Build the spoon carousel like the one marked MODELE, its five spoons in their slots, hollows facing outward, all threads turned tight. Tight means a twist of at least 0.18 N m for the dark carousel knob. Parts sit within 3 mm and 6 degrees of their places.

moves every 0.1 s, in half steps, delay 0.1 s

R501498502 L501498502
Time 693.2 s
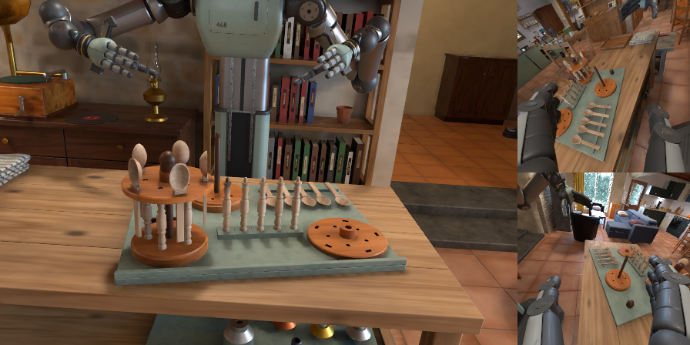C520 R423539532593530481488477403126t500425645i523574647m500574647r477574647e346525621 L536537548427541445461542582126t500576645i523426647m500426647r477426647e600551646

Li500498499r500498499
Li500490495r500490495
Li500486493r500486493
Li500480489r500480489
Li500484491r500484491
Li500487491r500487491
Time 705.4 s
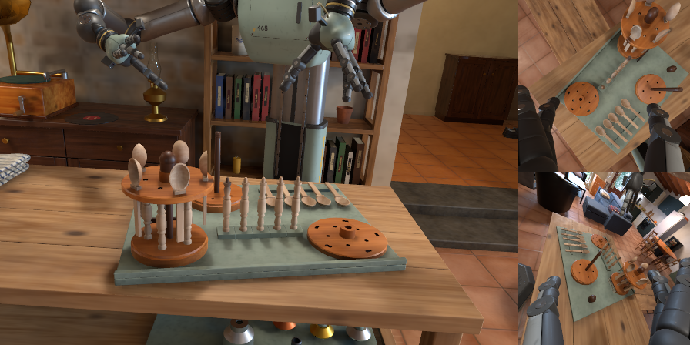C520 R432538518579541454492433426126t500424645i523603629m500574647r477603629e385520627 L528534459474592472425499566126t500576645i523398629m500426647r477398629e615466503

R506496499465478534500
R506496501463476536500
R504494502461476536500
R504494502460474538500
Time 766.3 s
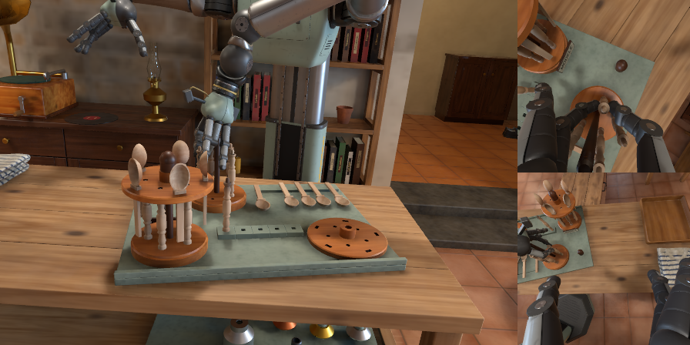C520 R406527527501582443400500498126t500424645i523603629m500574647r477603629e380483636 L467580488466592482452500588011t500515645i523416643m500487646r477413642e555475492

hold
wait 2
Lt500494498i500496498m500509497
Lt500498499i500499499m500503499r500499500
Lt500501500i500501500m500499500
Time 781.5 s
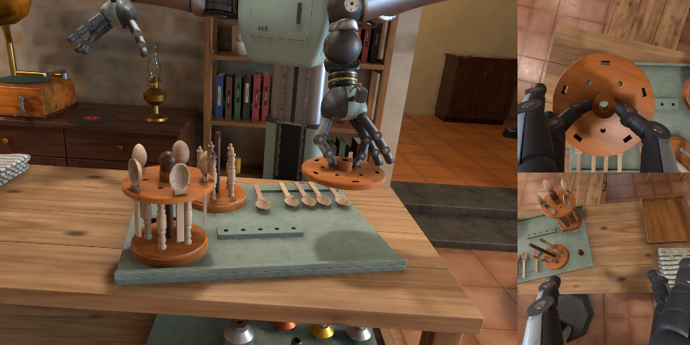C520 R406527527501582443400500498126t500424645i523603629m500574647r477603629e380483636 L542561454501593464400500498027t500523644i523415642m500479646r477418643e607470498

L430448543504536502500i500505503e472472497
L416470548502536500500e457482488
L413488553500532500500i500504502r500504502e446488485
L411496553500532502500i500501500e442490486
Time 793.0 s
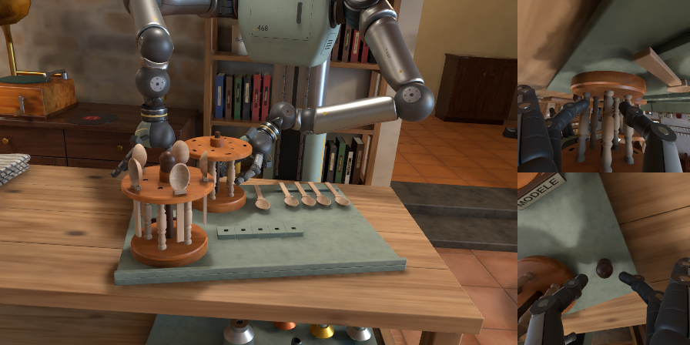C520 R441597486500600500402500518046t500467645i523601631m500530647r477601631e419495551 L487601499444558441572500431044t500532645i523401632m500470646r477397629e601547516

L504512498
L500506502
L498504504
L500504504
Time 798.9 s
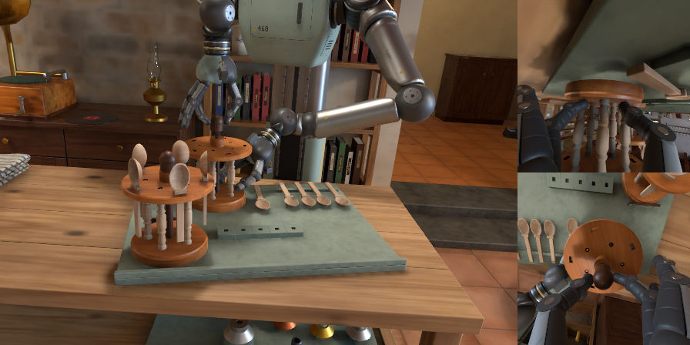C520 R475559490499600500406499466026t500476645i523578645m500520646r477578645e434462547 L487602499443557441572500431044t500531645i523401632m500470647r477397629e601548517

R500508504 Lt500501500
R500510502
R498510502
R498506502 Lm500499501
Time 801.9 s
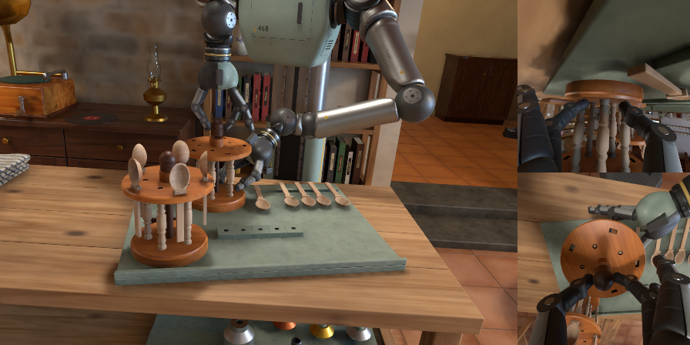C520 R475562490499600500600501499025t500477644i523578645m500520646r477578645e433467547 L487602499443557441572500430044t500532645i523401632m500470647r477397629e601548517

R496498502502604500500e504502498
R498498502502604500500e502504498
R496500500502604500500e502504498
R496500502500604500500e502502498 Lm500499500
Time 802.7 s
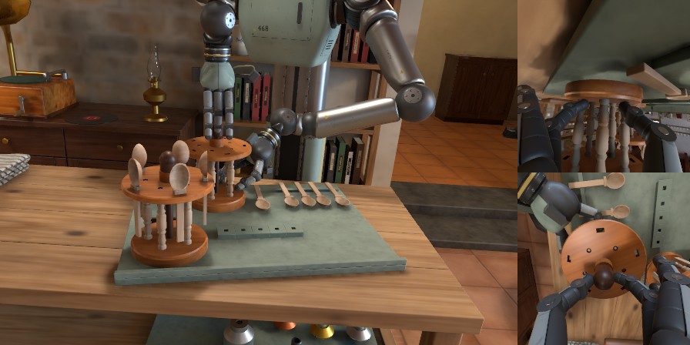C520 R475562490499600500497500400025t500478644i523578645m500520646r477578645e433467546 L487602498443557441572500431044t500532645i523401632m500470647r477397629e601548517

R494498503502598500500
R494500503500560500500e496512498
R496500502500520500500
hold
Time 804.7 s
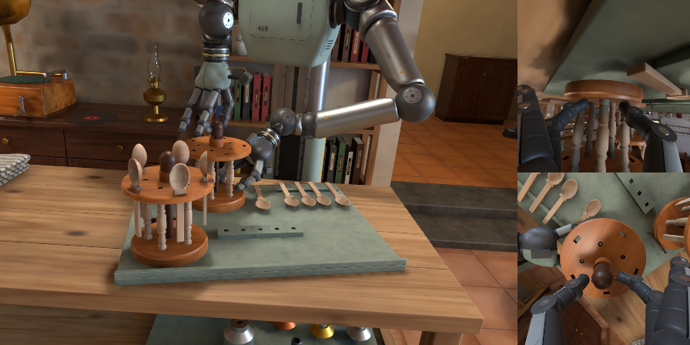C520 R475562490499600500453499412041t500469645i523599633m500528646r477599633e432470546 L487602498443557441572500431045t500532645i523401632m500470646r477397629e601548517

R502496502500410500500 L502506504
R502496502498394498500e514470503
R500496504498390498500 L500504504
R498494504498388498500
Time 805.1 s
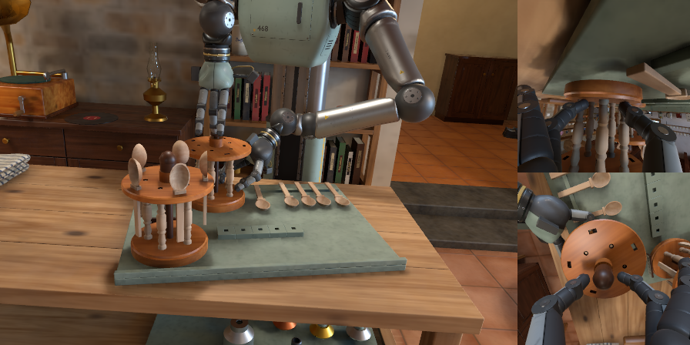C520 R475562490499600500527500404041t500470645i523602629m500528646r477602629e434464547 L487602498443557441572500431045t500531645i523401632m500469646r477397629e601548517

R500496502498388498500
R500498504498390500500e517472504
R500498504498390500500
R500498504498388498500e522470504 Lm500501500
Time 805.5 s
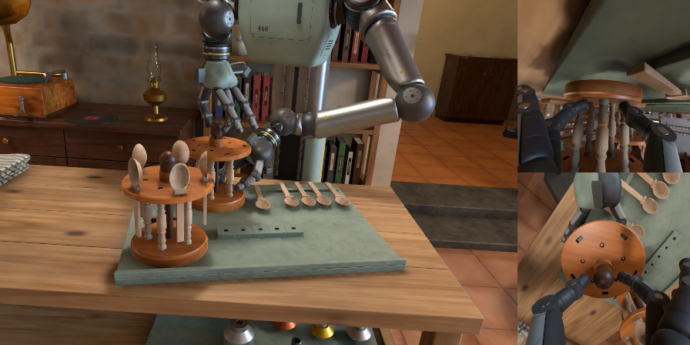C520 R475562490499600500590501457041t500470645i523602629m500528646r477602629e438458548 L487602498443557441572500431045t500532645i523401632m500470646r477397629e601548517

R500498504498390498500
R498498504498390500500
R498500504498390498500
R498498504498388498500e512486503
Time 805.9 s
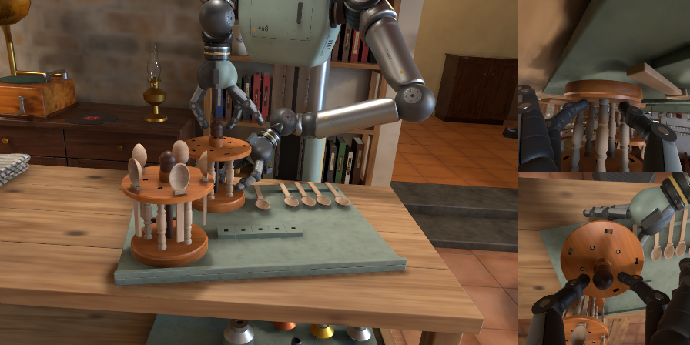C520 R475562490500600501596500529041t500470645i523602629m500528646r477602629e442452549 L487602498443557441572500431044t500532645i523401632m500470646r477397629e601548517

R498498502496388498500e504498500
R500500502496388498500e502502500
R498500502498388498500e506500499
R498498502498388500500e504502498
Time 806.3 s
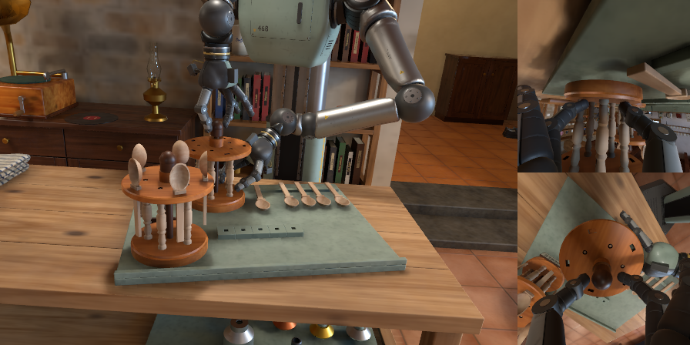C520 R475562490500600501531499595041t500470645i523602629m500528646r477602629e443451550 L487602498443557441572499431044t500532645i523401632m500470646r477397629e601548517

R498498502496390500500e498504498
R498500504496390498500e500502498 Lm500501501
R498498504498390498500e504498500 L500506504
R498498502498388500500e504502498
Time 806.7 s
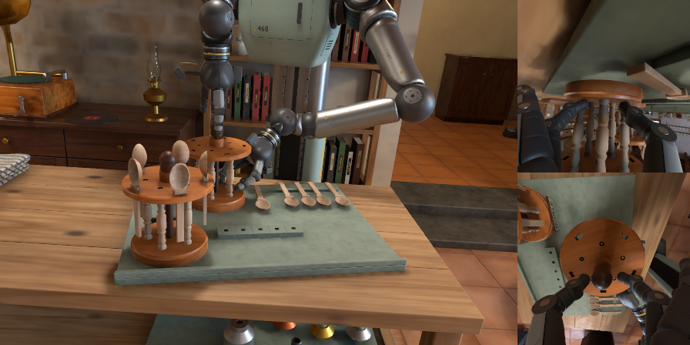C520 R475562490500600500459500591041t500470645i523602629m500528646r477602629e443450550 L487602498443557441572500431044t500532645i523401632m500470647r477397629e601548517

R500498500498388500500e500508496 L502504504
R500500500498388498500e500504498
R498500502498396498500e502500500
R498498504498434500500
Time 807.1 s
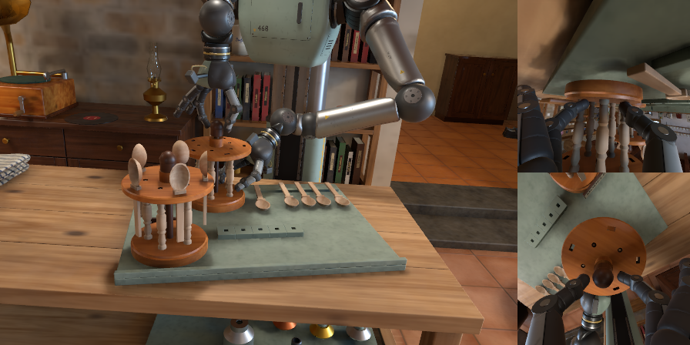C520 R475562490500600501402500521041t500470645i523602629m500528646r477602629e443451549 L487602498443557441572500431044t500532645i523401632m500470647r477397629e601548517

R498498504498476500500 L500506504
R500498502 Lm500500499
hold
L500504504
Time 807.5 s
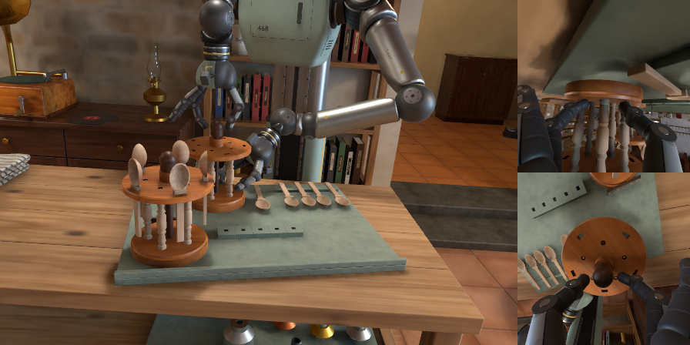C520 R475562490500600500401500511041t500470645i523602629m500528646r477602629e444450550 L487602498443557441572499431044t500532645i523401632m500470646r477397629e601548517

hold
Rt500503500m500497500 L500504504
R498498500t500505500m500496500e496510496
R498498498t500508500m500492500e495514494 Lm500499501
Rt500510500m500490500 Lt500499501
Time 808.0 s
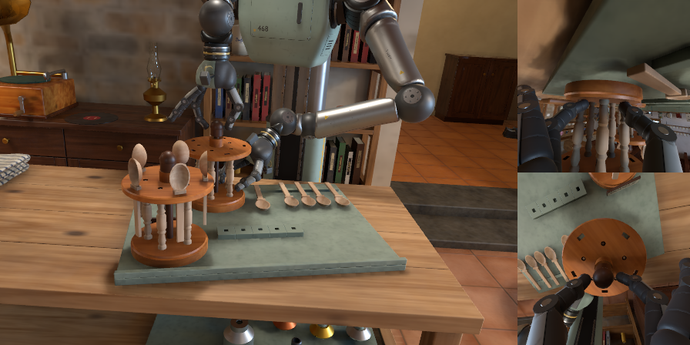C520 R475562489500600500401500511031t500475645i523602629m500523646r477602629e443451549 L487602498443557441572499431044t500532645i523401632m500470646r477397629e601548517

Rt500501500m500498500
Rt500503499i500500501m500495498r500500501
Rt500507497i500497503m500488495r500497503
Rt500510496i500494505m500485494r500494505
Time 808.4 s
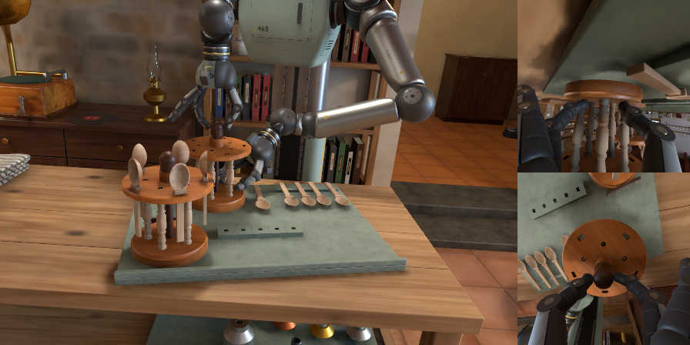C520 R475562489500600500401499511027t500476645i523601630m500521646r477601630e443451549 L487602498443557441572499431044t500531646i523401632m500470647r477397629e601548517

R498498502500524500500t500509497i500494505m500487495r500494505
R498498502502568500500t500511497i500494505m500485495r500494505
R498498502502598500500i500494505r500494505 Lt500500499
R498498502502606500500i500493505r500493505
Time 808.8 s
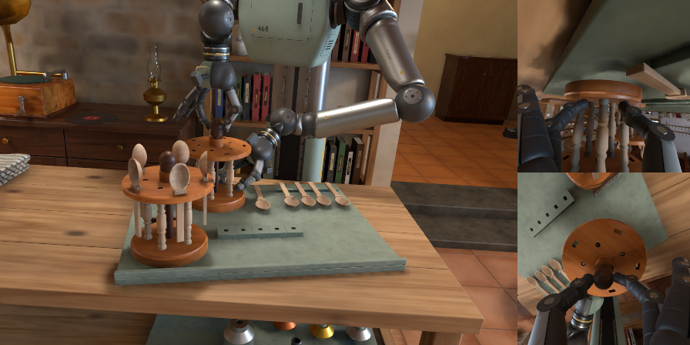C520 R475562490500600500415500552027t500477644i523595635m500521646r477595635e440455549 L487602498443557441572499431044t500531646i523401632m500470647r477397629e601548517

R498498502502606502500i500493505r500493505
R498498502502608502500t500510497i500493504r500493504 Lm500499500
R498498502502608502500i500493504r500493504e487526495
R498498502502606500500
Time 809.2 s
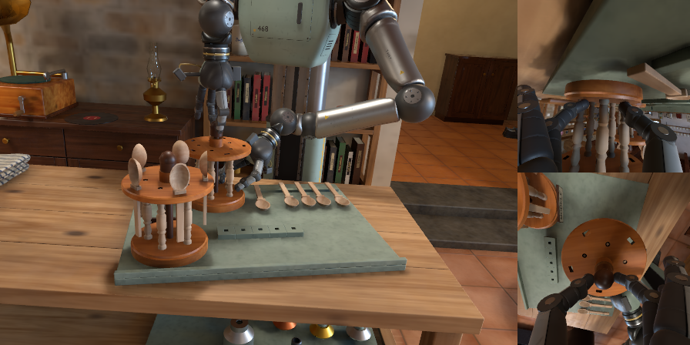C520 R475562490500600500490500600027t500477644i523586641m500521646r477586641e435461547 L487602498443557441572500431044t500532645i523401632m500470647r477397629e601548517

R498498502502606500500i500494503m500484495r500494503
R498498500502606500500
R498498500502606502500t500509497i500495502r500495502e501516494
R498498502502608502500i500496502m500483494r500496502e504502498
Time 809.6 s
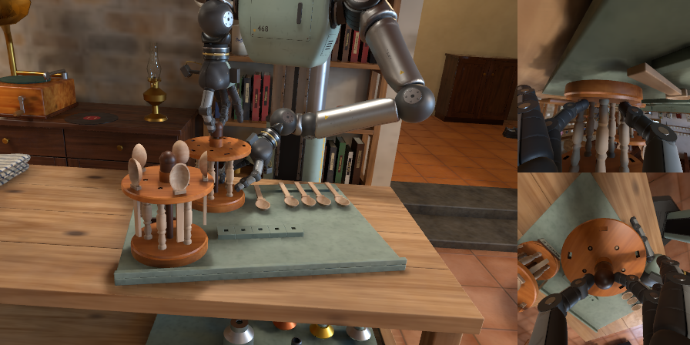C520 R475562490500600500557500582027t500478644i523581644m500522646r477581644e433467547 L487602498443557441572500431044t500532645i523401632m500470646r477397629e601548517

R500498502502606500500e506498497
R498498500502608500500e504502498
R498498500502608500500e506500497
R500498500502606500500e502504498 L502506504
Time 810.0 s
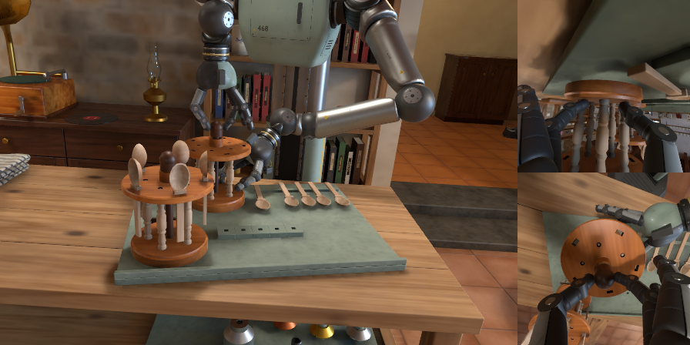C520 R475562490500600500599500515027t500478644i523578645m500522646r477578645e433467547 L487602498443557441572500431044t500532645i523401632m500470646r477397629e601548517

R500498500502608500500e504502498
R498498500502606500500e504502498
R498498500502606500500e504502498
R498498498502608500500e504498500 L500504504
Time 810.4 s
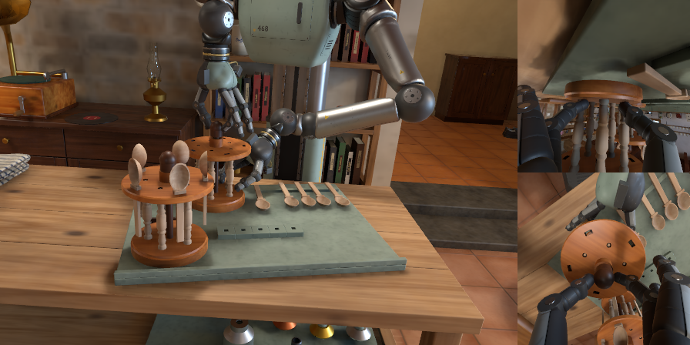C520 R475562490500600501578501438026t500477644i523578645m500521646r477578645e433467546 L487602498443557441572500431044t500532645i523401632m500470646r477397629e601548517

R498498498502608500500e504502498 Lt500500501m500499500
R498498500502606500500e502502498
R496498500502606500500e498506498
R496498500500606502500
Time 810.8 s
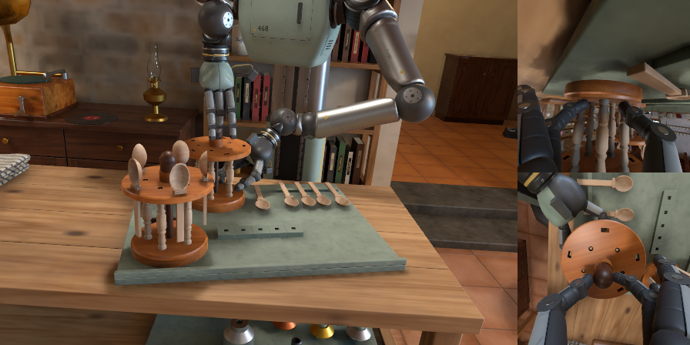C520 R475562489500600501509501400026t500476645i523578645m500520646r477578645e433467546 L487602498443557441572499431044t500531645i523401632m500470646r477397629e601548517

R496498500500584502500
R498498500500540500500
Rt500511497m500486495
hold
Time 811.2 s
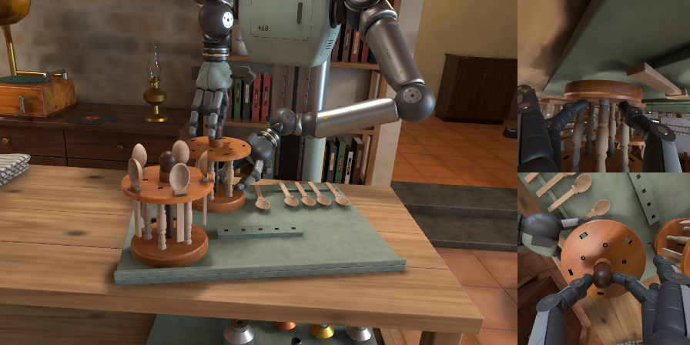C520 R475562489500600500471500404028t500475645i523578645m500520646r477578645e432470546 L487602498443557440572499431044t500531645i523401632m500470646r477397629e601548517

hold
Rt500506499m500493498
Rt500501500m500499500 Lt500501500m500499501
Rt500499500m500501500
hold
R498500502t500500499m500501500
Rt500500499m500502500 Lm500499500
Rt500496500i500502499m500505500r500502499
Rt500495500i500513493m500507500r500513493
Rt500495500i500514492r500514492 Lt500500499
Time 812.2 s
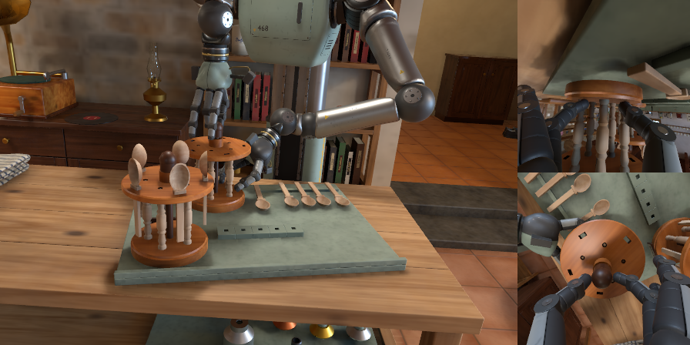C520 R475562489500600500471500404034t500472645i523579645m500523646r477579645e432470546 L487602498443557441572500431044t500532645i523401632m500470647r477397629e601548517

Rt500498500i500514492r500514492
R500498504500474500500t500501500i500513491r500513491
R500498504498428498500t500501500i500511492r500511492e508476503
R500498504498396498500t500501500
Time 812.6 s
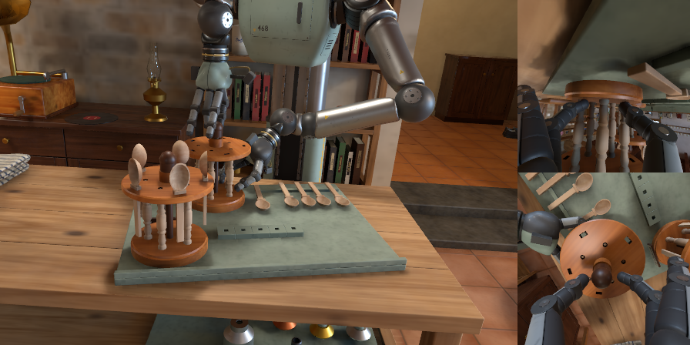C520 R475562489500600500486500401042t500469645i523597634m500528646r477597634e433468546 L487603498443557441572500431044t500532644i523401632m500470646r477397629e601548517

R500496504496384500500i500504496r500504496
R502498504496384498500i500503497r500503497 Lt500500501
R500500504498386498500i500503497r500503497e516472502
R500498504498386500500i500503498r500503498 Lm500499501
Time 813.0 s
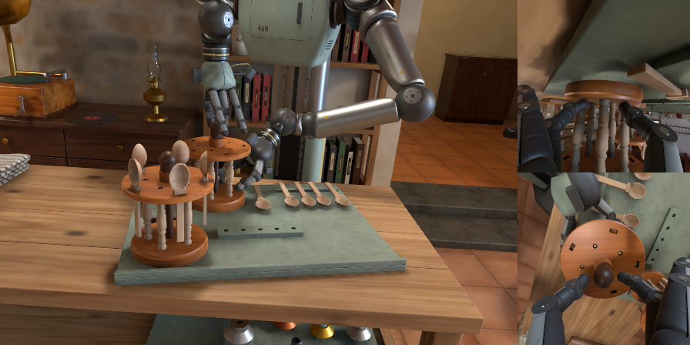C520 R475562489500600500566500425041t500469645i523599632m500528646r477599632e435462547 L487602498443557441572500431044t500532644i523401632m500470646r477397629e601548517

R500498504496384500500 L502506504
R500498504496384498500i500503497r500503497e522472504
R500498504498386498500
R498498502496386500500 L500504504
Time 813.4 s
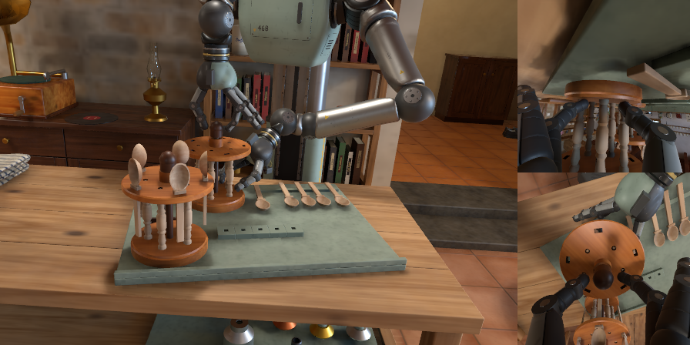C520 R475562490500600500600500504041t500469645i523602630m500528646r477602630e440455549 L487602498443557441572500431044t500531645i523401632m500470647r477397629e601548517

R498500502496384500500e529472505 Lm500499500
R498500504498386500500
R500498504498384498500
R500498504496386498500
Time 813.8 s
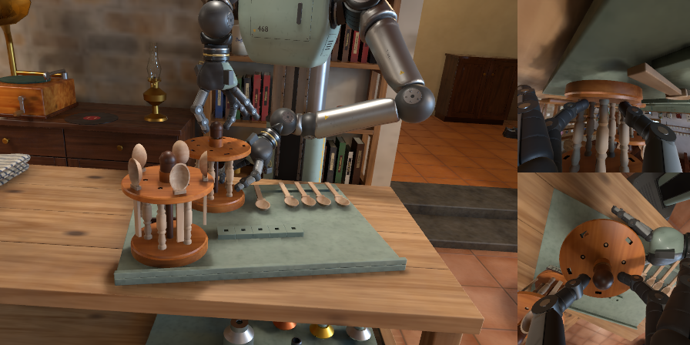C520 R475562490500600500552500585041t500469645i523603629m500528646r477603629e446449550 L487602499443557441572500431044t500532645i523401632m500470647r477397629e601548517

R498498502496388498500e514490501
R498498502496390500500e504500498
R498500502496392500500e500504498 Lt500501500
R498500502498390498500e498506498
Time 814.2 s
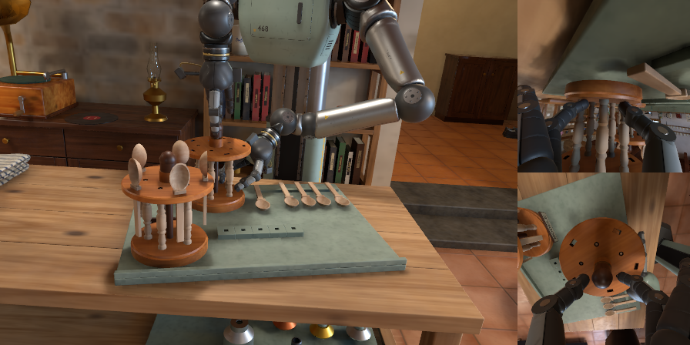C520 R475562490500600500470500595041t500469645i523603629m500528646r477603629e447447550 L487602499443557441572500431044t500532645i523401632m500470647r477397629e601548517

R498498502498390498500e500502498
R498498502496390498500e502500498
R498498502496390500500e502502498
R498498502496402500500e498508496
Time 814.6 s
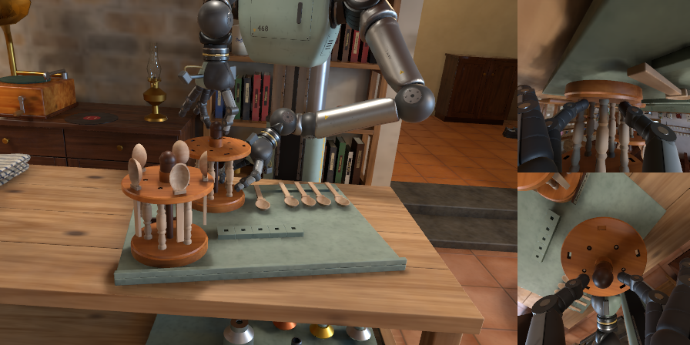C520 R474562490500600500414500551041t500469645i523603629m500528646r477603629e447447550 L487602499443557441572500431044t500532645i523401632m500470647r477397629e601548517

R500498502498442500500
hold
R498498502500498500500 L502506504m500499500
hold
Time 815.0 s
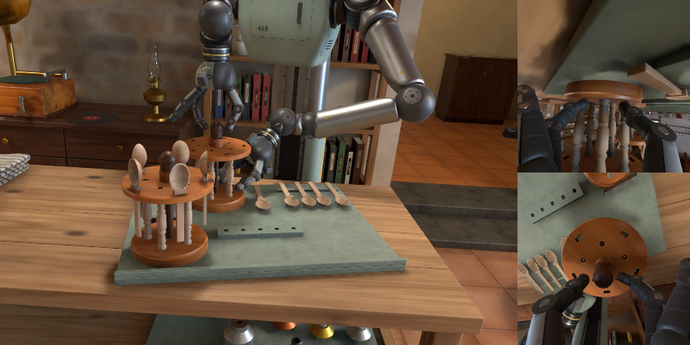C520 R474562490500600500401500517041t500469645i523603629m500528646r477603629e447447550 L487602499443557441572500431044t500532645i523401632m500470647r477397629e601548517

Rt500502500m500498500
R498498500t500505500m500496500e492510497 L500504504
R498498498t500507500m500494500e489514495
Rt500509500m500491500
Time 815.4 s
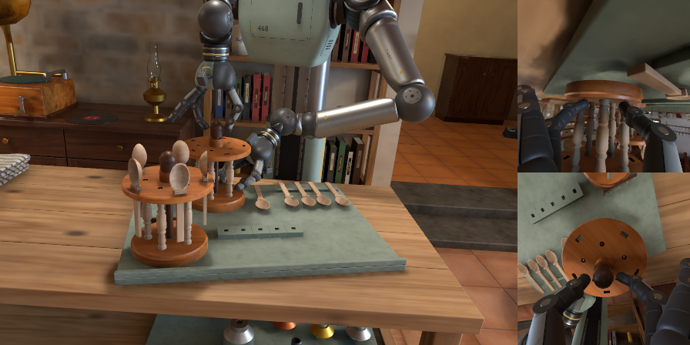C520 R474562489500600500401500517035t500473645i523603629m500525646r477603629e446448550 L487602499443557441572500431044t500532645i523401632m500470646r477397629e601548517

Rt500508500m500493500
Rt500503499i500499501m500496499r500499501
R498500504t500506498i500495504m500491497r500495504
Rt500509496i500494505m500486494r500494505
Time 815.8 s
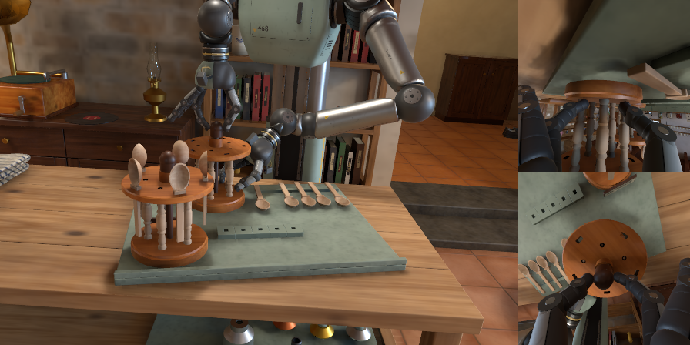C520 R474562489500600500401500517028t500476645i523602630m500521646r477602630e446448550 L487602499443557441572500431044t500532645i523401632m500470646r477397629e601548517

R498500504500510500500i500494505r500494505
R498500502500548500500t500512497i500494505m500484495r500494505e465538491
R498498502502586500500t500512497i500494505m500485495r500494505
R496498502502602500500t500511497i500493505r500493505
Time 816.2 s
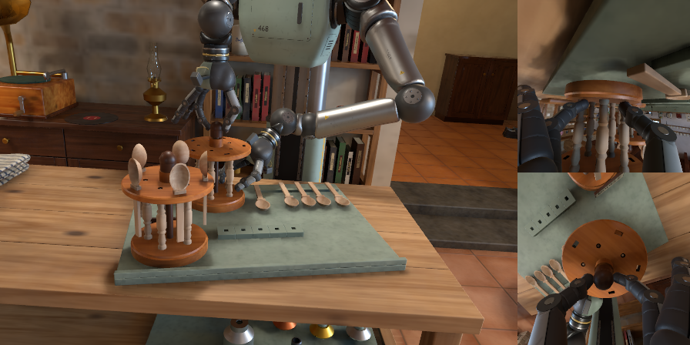C520 R474562489500600500418500558026t500477645i523594636m500521646r477594636e440454549 L487602499443557441572500431044t500532645i523401632m500470646r477397629e601548517

R498498502502604500500i500493504r500493504
R498498502502604500500i500493504r500493504
R498500502504604500500i500493504r500493504
R498498500504604500500i500493504r500493504
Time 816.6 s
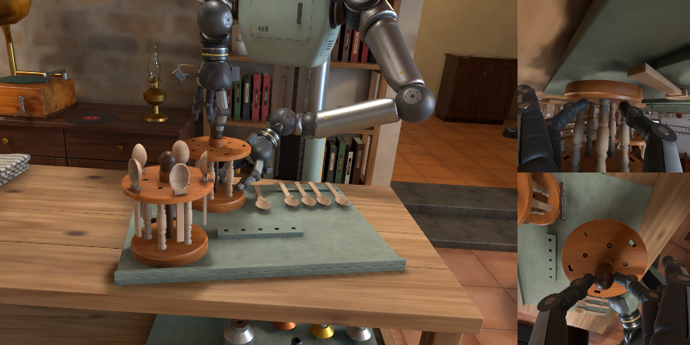C520 R474562490501600500474500597026t500477645i523586641m500521646r477586641e435461548 L487602499443557441572500431044t500532645i523401632m500470646r477397629e601548517

R498498500502604502500i500493504r500493504
R500498500502604502500e495522494 L502506504
R500498500502602500500
R500498500502604500500
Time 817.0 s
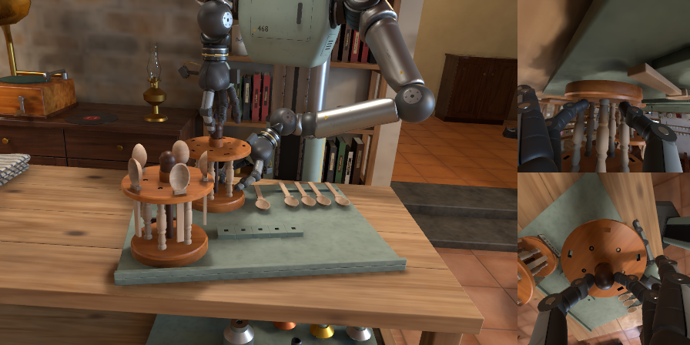C520 R475562490500600500559500581027t500478644i523580645m500522647r477580645e433466547 L487602499443557441572500431044t500532645i523401632m500470646r477397629e601548517

R498498500504604500500e504508496
R500498500504604500500e506494499 Lm500499501
R500498498502604500500e504500498
R500498498502604500500e504502498
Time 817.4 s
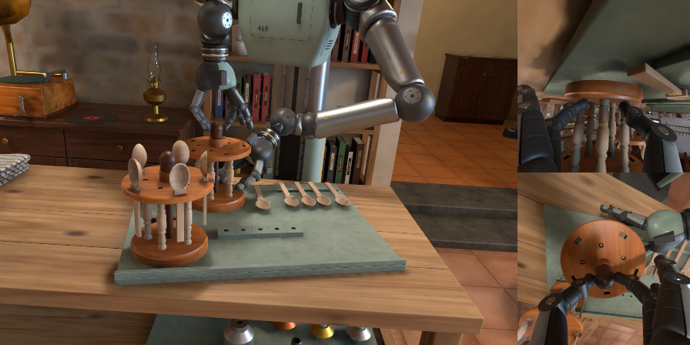C520 R475562490500600500599500515027t500478644i523580645m500522647r477580645e433467547 L487602498443557441572500431044t500532645i523401632m500470647r477397629e601548517

R500498498502604500500e502500500
R498498498502602500500e500502500 Lt500499500
R498498496502604500500e502498500
R498498496502606500500e502504498 L500504504m500498500
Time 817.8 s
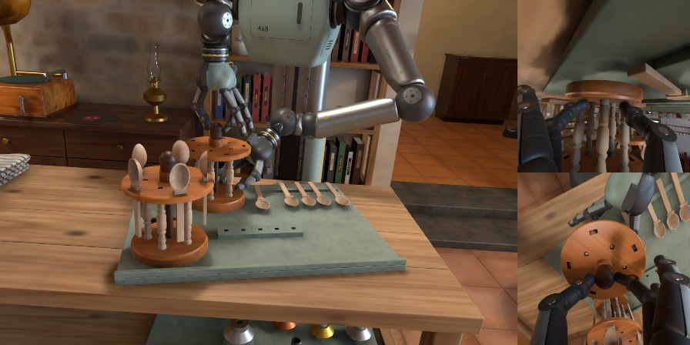C520 R475563490500600500586500448027t500478644i523580645m500522647r477580645e433467547 L487602498443557441572500431044t500532645i523401632m500470647r477397629e601548517

R498498496502604500500t500508497i500499500m500481493r500499500e504502498
R496500498502604500500e502498500 L500506504
R496498498502604502500e500496502
R494498499502606502500e500508498 L502504504
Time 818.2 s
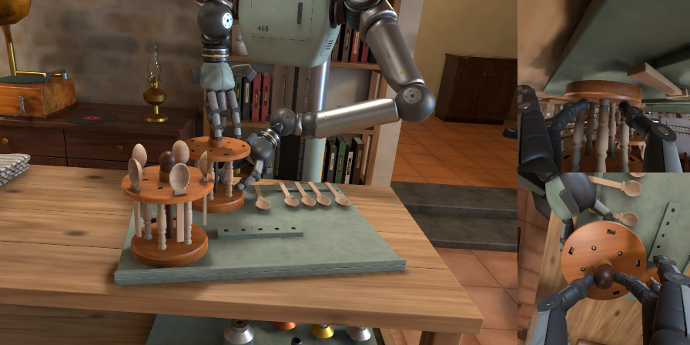C520 R475563489500600500514500401027t500477645i523578645m500521646r477578645e433467546 L487602498443557441572500431044t500531645i523401632m500469647r477397629e601548517

R494498501500594500500
R494498503500556500500t500511497i500499500m500484494r500499500
R494498503
hold
